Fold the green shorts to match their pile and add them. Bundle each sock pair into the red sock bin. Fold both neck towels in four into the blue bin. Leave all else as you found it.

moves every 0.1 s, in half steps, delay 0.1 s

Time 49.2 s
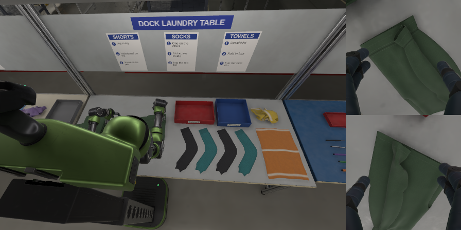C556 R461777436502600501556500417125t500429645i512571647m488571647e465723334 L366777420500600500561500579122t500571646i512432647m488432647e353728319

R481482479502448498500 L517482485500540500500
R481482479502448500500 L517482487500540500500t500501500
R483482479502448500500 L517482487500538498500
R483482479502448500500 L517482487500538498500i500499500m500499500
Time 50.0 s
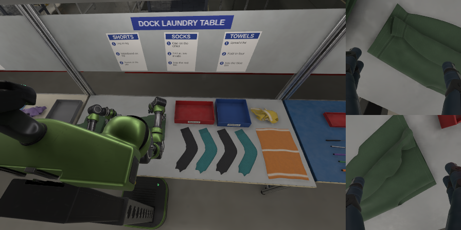C556 R456771430503600505592500461126t500425646i512574647m488574646e465723334 L372771416500600500589500546126t500575646i512426647m488426646e354727322

R483482479502448500500 L517482485500538500500
R483482479502448500500 L517482485500538500500
R483482479502448500500 L517482485500538498500
R482482477502448500500 L517482485500538498500
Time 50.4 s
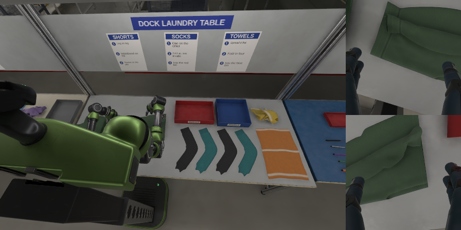C556 R453769427501600507599500490126t500425646i512574647m488574646e465722336 L375769413500600500597500525126t500575646i512426647m488426646e354727324

R482482477502448500500 L517482485500538500500
R482484477502448500500 L517482485500538500500
R483484479502452502500 L517484485498538500500
R487488485500466502500 L513488489498528500500
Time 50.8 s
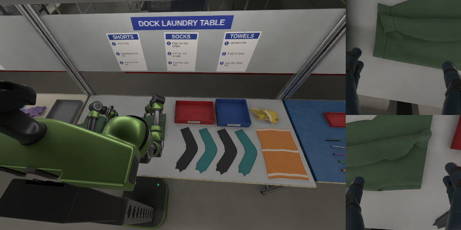C556 R450766424499600509598499519126t500425646i512574647m488574646e465722337 L378766411500600500600500504126t500575646i512426647m488426646e354727326

hold
hold
R500498498500498500500
hold
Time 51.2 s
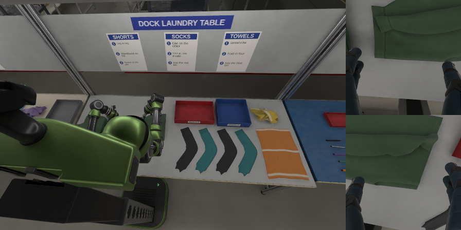C556 R448765423497600508595500530126t500425646i512574647m488574646e464722338 L379765410500600500600500494126t500575646i512426647m488426646e355727327

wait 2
R500502498 L500502498
R500510498e500512502 L500510498e500512502
R500524498e500526502 L500526498e500526502
R500542498e500542502 L500542498e500542502
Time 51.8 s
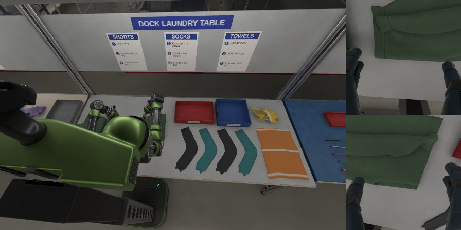C556 R448766423497600509595500531126t500425646i512574647m488574646e464723338 L379766410500600500600500494126t500575646i512426647m488426646e355728327

R500556498e500550502 L500556498e500550500
R500562498e500554502 L500562498e500554500
R500564498e500554502 L500564498e500556500
R500558498e500554502 L500558498e500556500
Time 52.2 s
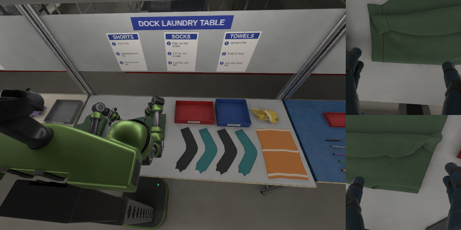C556 R448775423497600508595500531126t500425646i512574647m488574646e464732338 L379775410500600499600500494126t500575646i512426647m488426646e354737327

R500556498e500554502 L500556498e500556500
R500554498e500554502 L500554498e500556502
R500554498e500554502 L500554498e500556502
R500552498e500554502 L500552498e500556502
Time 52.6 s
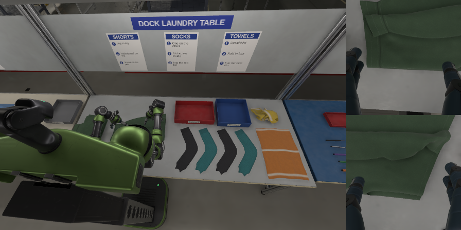C556 R448785423497600509595500531126t500425646i512574647m488574646e464741338 L379784410500600500600500494126t500575646i512426647m488426646e354746327

R500550498e500554502 L500552498e500556502
R500550498e500554502 L500552498e500556502
R500552498e500554502 L500552498e500556502
R500554498e500554502 L500552498e500556502
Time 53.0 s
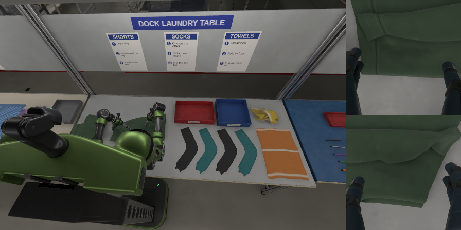C556 R448793423497600509595500531126t500425646i512574647m488574646e464750338 L379793410500600500600500495126t500575646i512426647m488426646e354755327

R502550498e500554504 L500550498e500556502
R502542498e500554504 L500542498e500554504
R500526498e500538504 L500528500e500540504
hold
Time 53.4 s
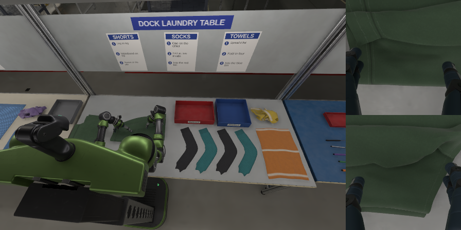C556 R448801423497600508595500531126t500425646i512574647m488574646e464756338 L379801410500600499600500495126t500575646i512426647m488426646e354762327

hold
hold
hold
R502508498 L500506494
R504514496 L499514490
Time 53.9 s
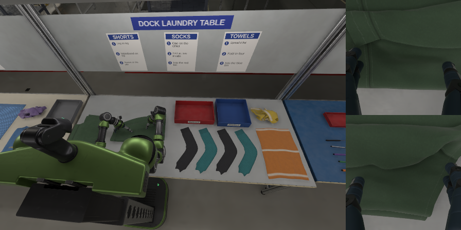C556 R448802423497600509595500531126t500425646i512574647m488574646e464759338 L379802410500600500600500495126t500575646i512426647m488426646e354764327

R504520494 L499520488502500500500
R504518494 L499520488
R502514496
L500506494
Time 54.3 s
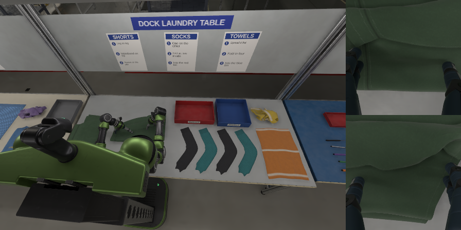C556 R449805422497600508595500531126t500425646i512574647m488574646e465759337 L379805409500600500600500495126t500575646i512426647m488426646e354765325

hold
R500500498
hold
L500500498
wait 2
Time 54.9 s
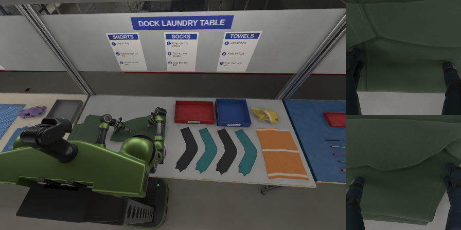C556 R449806422497600509595500531126t500425646i512574647m488574646e464760337 L379806409500600500600500495126t500575646i512426647m488426646e354765324

R500500498 L500500498
L500502498
R500502498
L500502498
R500502498 L500502498
R500502498
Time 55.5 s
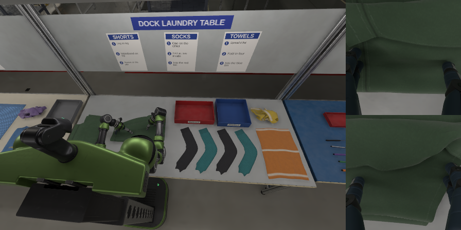C556 R449806422497600509595500531126t500425646i512574647m488574646e464760337 L379806408500600500600500495126t500575646i512426647m488426646e354765324

L500502498
R500502500
R500502500 L500502498
R500502500
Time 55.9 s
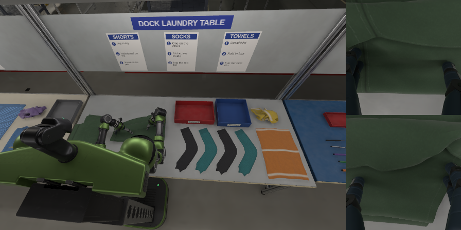C556 R449807422497600508595500531126t500425646i512574647m488574646e464760337 L379807408500600500600500495126t500575646i512426647m488426646e354765324

R500502498
hold
hold
hold
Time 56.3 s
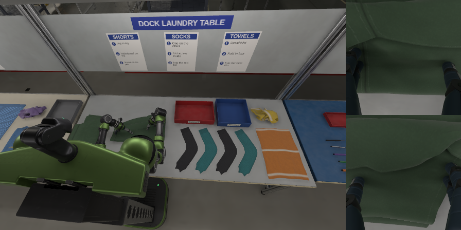C556 R449807422497600509595500531126t500425646i512574647m488574646e464760337 L379807408500600500600500495126t500575646i512426647m488426646e354765324

R500494506 L501496508
R499490514498498498500 L501494518
R500490522 L502494526
R498494526 L502494528
R498498526500500500500 L502496530500498498500
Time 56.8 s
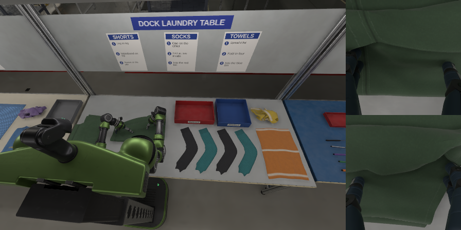C556 R449806425498600507595500531126t500425646i512574647m488574646e464758340 L379806412500600500600500495126t500575646i512426647m488426646e355764328

R498496526 L502496528
R500496526502502500500 L502496528500498500500
R500496526 L500498528500498500500
R500498528500502500500 L500498530500498500500
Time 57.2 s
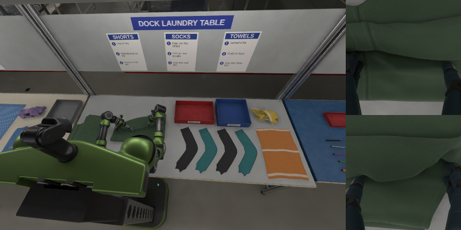C556 R449806430498600508595500531126t500425646i512574647m488574646e464756344 L379806417500600500600500496126t500575646i512426647m488426646e355763332

R498500526500502500500 L500498530500496500500
R498498528500504500500 L500498530500496500500
R498498526 L498498530500496500500
R500498528500504500500 L498498528500496500500
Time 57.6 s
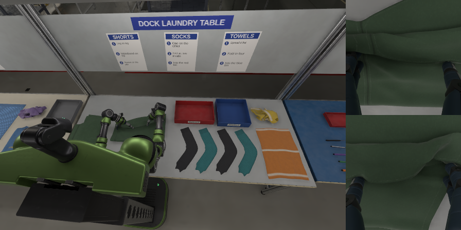C556 R448806435498600508596500529126t500425646i512574647m488574646e464754349 L379806422500600500600500498126t500575646i512426647m488426646e355762337

R500498528500504500500 L498498528500494500500
R498498528500504500500 L498498530i500501500
R498498528502504500500 L498500528500494500500
L497498520
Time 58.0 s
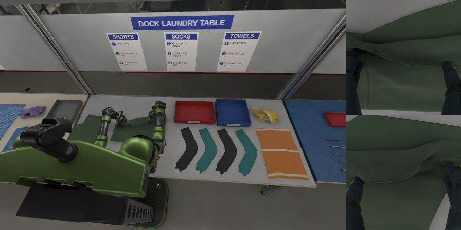C556 R448806439498600507596500527126t500425646i512574647m488574646e464751353 L379806427500600499600500501126t500575646i512427647m488426646e355761342

R499498510 Li500499500
R500498502 L500498502i500499500
L500498500502500500500
hold
hold
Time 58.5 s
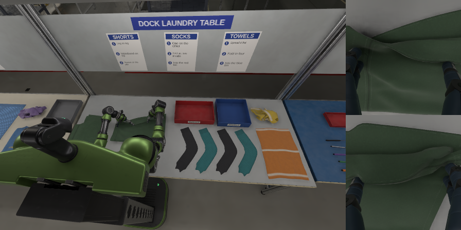C556 R448806441498600508596499526126t500425646i512574647m488574646e464751354 L379806429500600500600500502126t500575646i512426647m488426646e355760343

hold
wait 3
R501498512500502500500 L501498510500498500500
R500498528500504500500 L500500522500496500500
R501498540 L498498534500494500500
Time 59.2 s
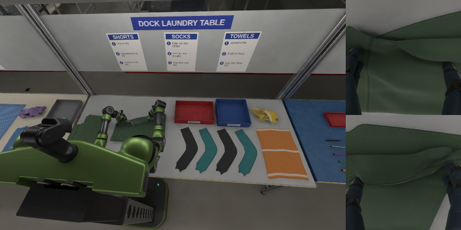C556 R448806443498600508597499526126t500425646i512574647m488574646e464750356 L379806430500600500600500503126t500575646i512426647m488426646e355760344

R499498542500504502500 L499500536500494500500
R499498540500504502500 L499498536500494500500
R499498538502504502500 L498498534500494500500
R501498536502504500500 L498498532
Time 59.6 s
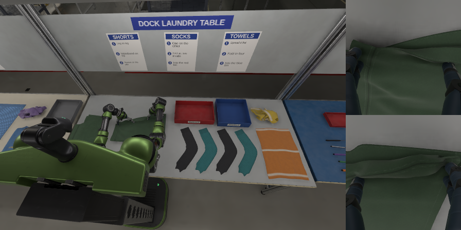C556 R448806450498600508597500523126t500425646i512574647m488574646e465745363 L378806436500600499600500506126t500575646i512426647m488426646e355758349

R500498532502504500500 L500498532502496502500
R498498532502504500500 L500498532502496502500
R498498530502504502500 L500498532502496500500
R498498528504504502500 L500498530500496500500
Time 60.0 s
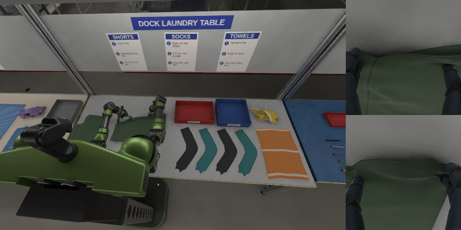C556 R448806455498600509598500521126t500425645i512574647m488574646e465740368 L378806442500600500600500508126t500575646i512426647m488426646e356755354

R498498524 L500498530
R498498522504504500500 L500498530
R498496522 L502496528502498500500
R497496520504504500500 L502496528
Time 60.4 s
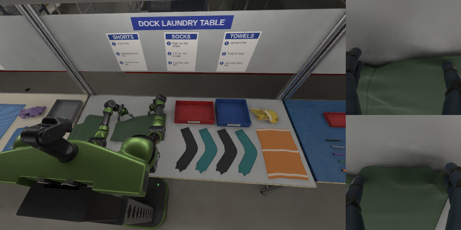C556 R448806460498599511598500519126t500425646i512574647m488574646e465737371 L379806447500600500600500510126t500575646i512426647m488426646e356753359

R497494518 L502494526
R497486516506502502500 L502484528
R497474514506502502500 L502476528
R495464510506502502500 L502464524500500500500
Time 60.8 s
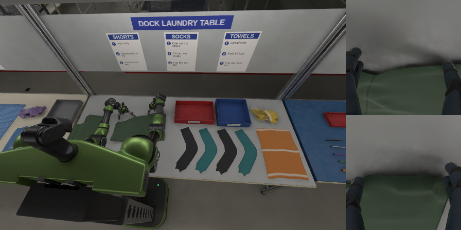C556 R447804463497599513598500518126t500425646i512574647m488574646e465735373 L379804452500600500599500510126t500575646i512426647m488426646e356750363

R492458507504504502500 L501458516
R488454497502506500500 L504452506500502500500
R485450489500508500500 L508448493500504500500
R478444477496510500500 L511444483500508500500
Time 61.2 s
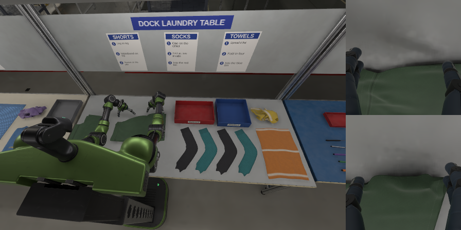C556 R446797464498599515599500515126t500425646i512574647m488574646e464737371 L379797454500600500600500509126t500575646i512426647m488426646e357748366

R476442472494512500500 L514444475500508500500
R480456475 L511458479500508500500
hold
L502490494
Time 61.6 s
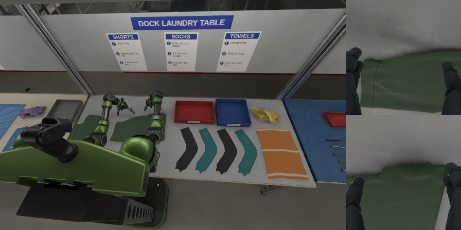C556 R442790460498599513600501510126t500425646i512574647m488574646e462740369 L381790451500600500600500505126t500575646i512426647m488426646e357749365

hold
hold
hold
hold
hold
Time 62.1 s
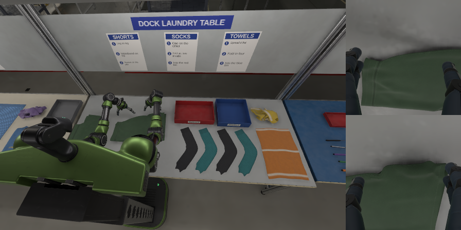C556 R442790460498599512600501510126t500425646i512574647m488574646e462740369 L381790451500600500600500505126t500575646i512426647m488426646e357749365

L502498498
L502496498
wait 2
L500498498
hold
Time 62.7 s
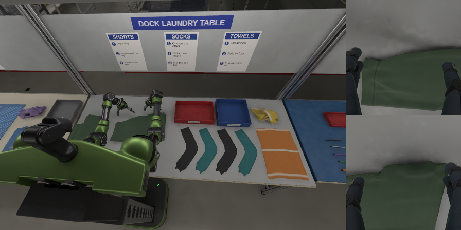C556 R442790460498599512600501510126t500425646i512574647m488574646e462740369 L381790451500600500600500505126t500575646i512426647m488426646e357749365

hold
R492498495498502498500t500508500i500492500m500491500 L514500475t500492500i500509500m500509500
R485498491498504498500t500512500i500488500m500488500 L529500452500502500500t500488500i500512500m500512500
R479498487498504498500t500511500i500489500m500489500 L539500433500504500500t500489500i500511500m500511500
R477500486498506500500t500511500i500489500m500489500 L543500427500506500500t500490499i500510499m500511499
R477500486498506500500t500511500i500489500m500489500 L547500427500506500500t500490500i500511500m500511500
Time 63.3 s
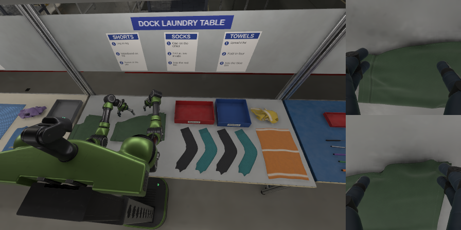C556 R440790459499599511600500508107t500437646i512562647m488561647e461740368 L386790444500600500600500504107t500563646i512438647m488439647e359753358

R475500486498506500500t500511500i500489500m500489500 L547502427t500489500i500511500m500512500
R475500486496504498500t500510500i500489500m500489500 L547502429500504500500t500489500i500512500m500512500
R475502486496504498500t500511500i500489500m500489500 L547504431500504500500t500489500i500511500m500512500
R475502484496506500500t500511500i500490500m500490500 L549504430500506500500t500489500i500510500m500505500
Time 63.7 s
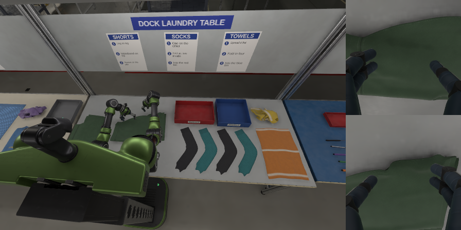C556 R436790457500600509600500505081t500450646i512548647m488548647e459741367 L393790432500600500600500501080t500550646i512452647m488453647e361758349

R475502484496506500500t500506500i500496500m500495500 L549504430t500496500i500505500m500505500
R475504482496506500500t500501500i500498500 L551504430498504500500t500496500i500503500
R473504480496506500500t500505499i500495499m500495499 L553506430t500495500i500504500m500506500
R472508478494506500500t500514498i500489499m500489499 L557510428500504498500t500498500i500501500m500502500
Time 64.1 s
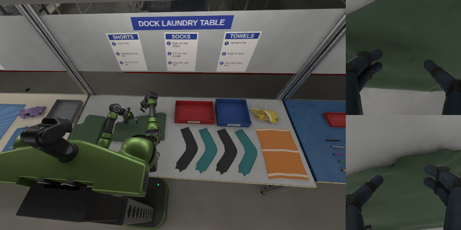C556 R432791455500600507600500502067t500458646i512542647m488541647e457743365 L401791421499600500600501498066t500542646i512459647m488459647e362761341

R470510476494508500500t500504500i500497500m500497500 L561512426500504498500t500494499i500505499m500505499
R468514476492508501500t500496500i500502500m500503500 L563516425t500501500i500499500m500499500
R468518476492508501500 L561518428500504500500i500499500
R474522478494506500500i500503500 L554522434t500503500
